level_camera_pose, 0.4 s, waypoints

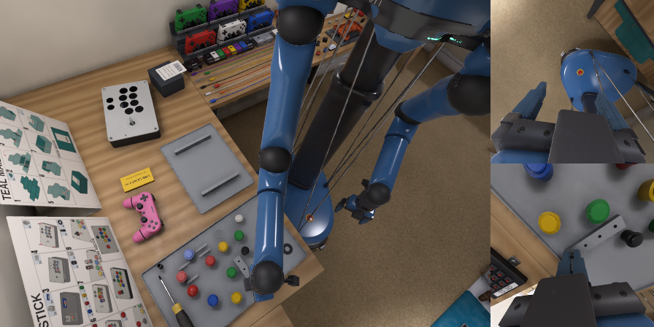R 110 914 66, 0 100 0, -19 0 98, 8. L 506 1024 336, 0 100 0, -89 0 45, 94. Base. Camera 1734, 7 88 47, 100 -8 0
R528729266500600500481500598008 L627756334500600500411500545094 B500500500

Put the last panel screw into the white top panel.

R528709266500600500481500598000
